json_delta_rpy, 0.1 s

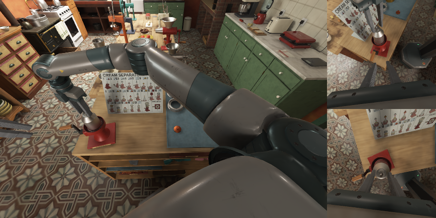R 667 100 1096, 0 0 -100, -77 -64 0, 46. L 649 316 1131, 4 -50 -86, -100 -8 0, 36. Base. Head -32 50. Camera 123 -37 1601, 54 -34 -77, -53 -85 0

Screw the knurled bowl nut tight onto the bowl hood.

{"right": {"position": {"x": -2.1, "y": -3.8, "z": 16.1}}}
